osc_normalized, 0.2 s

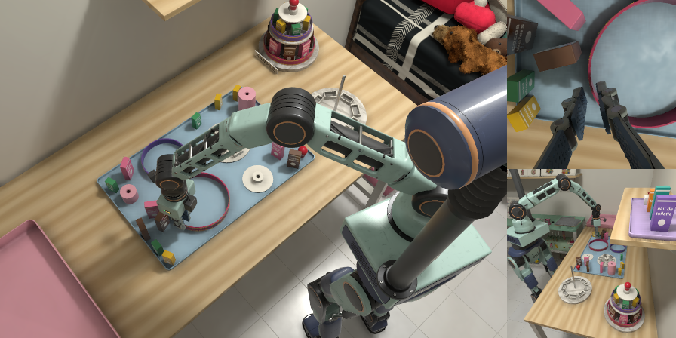R 356 499 65, 0 0 -100, 64 -77 0, 17. Base. Camera -231 583 1374, 44 -22 -87, -43 -90 2

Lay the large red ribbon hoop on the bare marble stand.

[0.001, -0.002, -0.099, 0.000, 0.000, 0.000, 0.75, 0.000, 0.000, 0.000]
